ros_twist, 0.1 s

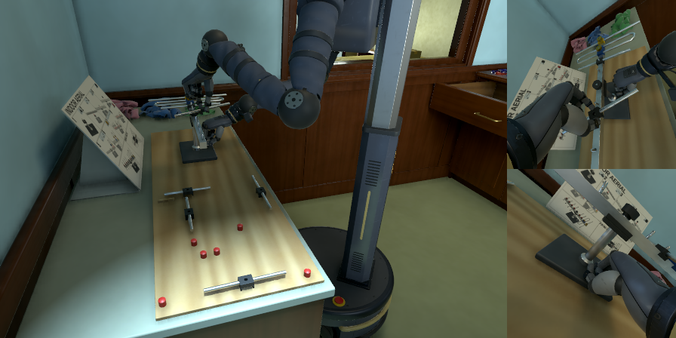R 474 166 791, 26 24 -93, 71 60 36, 0, tips 34 67 99, 20 42 63, 5 40 64, -10 37 58, -22 37 54. L 406 274 985, -1 1 -100, -92 39 1, 8, tips 15 -30 124, 15 -61 125, 7 -45 63, -10 -42 56, -22 -42 51. Base. Camera -166 1140 1298, 37 -80 -46, -91 -42 -1

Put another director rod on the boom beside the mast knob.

right_twist: {linear: {x: 0.000, y: 0.000, z: 0.000}, angular: {x: 0.00, y: 0.00, z: 0.00}}
right_gripper: {position: 0.000}
right_thumb: {thumb_x: 0.000, thumb_y: 0.000, thumb_z: 0.000}
right_index: {index_x: 0.000, index_y: 0.000, index_z: 0.000}
right_middle: {middle_x: 0.000, middle_y: 0.000, middle_z: 0.000}
right_ring: {ring_x: 0.000, ring_y: 0.000, ring_z: 0.000}
right_little: {little_x: 0.000, little_y: 0.000, little_z: 0.000}
left_twist: {linear: {x: 0.189, y: -0.157, z: -0.002}, angular: {x: 0.01, y: 0.01, z: -0.67}}
left_gripper: {position: 0.000}
left_thumb: {thumb_x: 0.000, thumb_y: 0.000, thumb_z: 0.000}
left_index: {index_x: 0.000, index_y: 0.000, index_z: 0.000}
left_middle: {middle_x: 0.000, middle_y: 0.000, middle_z: 0.000}
left_ring: {ring_x: 0.000, ring_y: 0.000, ring_z: 0.000}
left_little: {little_x: 0.000, little_y: 0.000, little_z: 0.000}
cmd_vel: {linear: {x: 0.000, y: 0.000}, angular: {z: 0.00}}
